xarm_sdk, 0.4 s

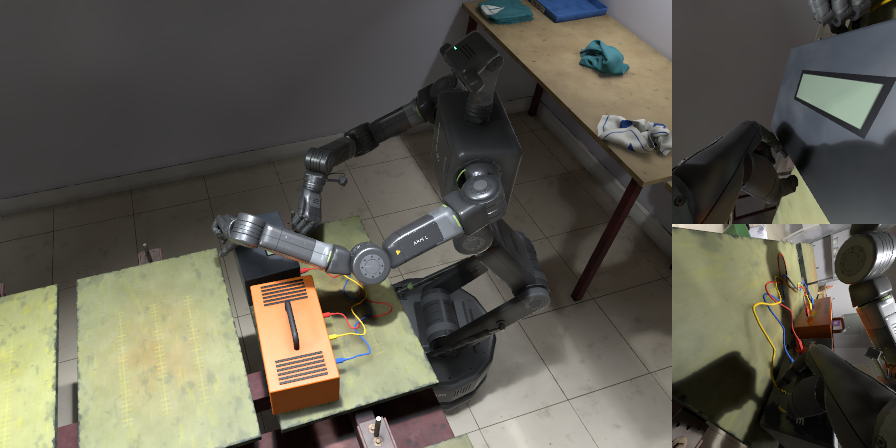R 494 95 55, 58 16 -80, -27 96 0, 0, tips 16 38 124, 16 55 125, 7 44 69, -10 40 62, -21 40 56. L 693 189 117, 53 0 -85, 0 100 0, 16, tips 15 -25 124, 15 -69 125, 7 -44 74, -10 -40 66, -21 -39 59. Base. Camera 450 1211 1286, -4 -68 -73, -100 5 1
right.set_servo_cartesian([494.1, 94.6, 54.8, -179.9, 36.7, -164.1])
right.set_gripper_position(0)
right.move_thumb(15.7, 37.6, 124.0)
right.move_index(16.5, 55.2, 125.5)
right.move_middle(6.7, 43.7, 69.4)
right.move_ring(-9.8, 40.4, 61.7)
right.move_little(-21.2, 39.6, 56.1)
left.set_servo_cartesian([692.6, 188.6, 117.5, 179.9, 32.0, 179.8])
left.set_gripper_position(146)
left.move_thumb(15.2, -24.9, 124.4)
left.move_index(15.4, -68.6, 125.4)
left.move_middle(6.6, -44.0, 74.1)
left.move_ring(-9.7, -39.9, 65.9)
left.move_little(-21.5, -39.3, 59.5)
base.move(0.0, 0.0, 0.0)

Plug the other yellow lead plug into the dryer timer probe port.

right.set_servo_cartesian([509.0, 96.2, 55.0, -179.9, 36.8, -164.1])
right.set_gripper_position(3)
right.move_thumb(15.9, 47.7, 120.9)
right.move_index(17.7, 44.9, 122.1)
right.move_middle(6.7, 43.7, 65.5)
right.move_ring(-9.7, 41.4, 57.3)
right.move_little(-20.9, 40.2, 53.2)
left.set_servo_cartesian([683.4, 186.5, 113.6, 180.0, 32.0, 179.6])
left.set_gripper_position(147)
left.move_thumb(15.3, -24.8, 124.4)
left.move_index(15.3, -68.8, 125.4)
left.move_middle(5.7, -43.7, 73.7)
left.move_ring(-9.8, -39.8, 65.9)
left.move_little(-21.1, -39.6, 59.6)
base.move(-0.2, 0.1, 0.0)
